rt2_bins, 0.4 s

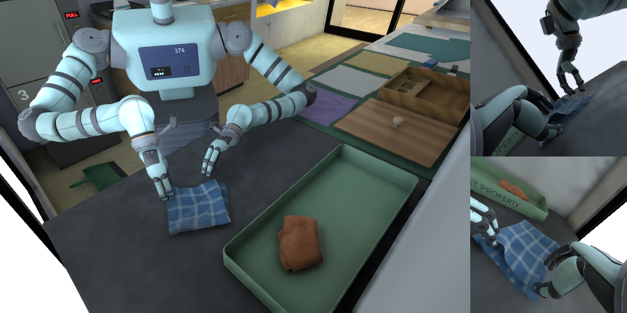R 581 -41 817, 2 18 -98, 100 4 3, 34, tips 13 16 104, 18 62 105, 3 62 105. L 537 63 816, 50 -48 -72, -69 28 -67, 29, tips 13 -18 104, 18 -60 105, 3 -60 105. Base. Camera 1064 33 1310, -75 15 -65, 21 98 -1

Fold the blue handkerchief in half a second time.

0 127 128 109 128 128 127 147 128 128 128 128 128 128 128 128 128 128 128 128 128 128 128 163 128 128 128 128 128 128 128 128 128 128 128 128
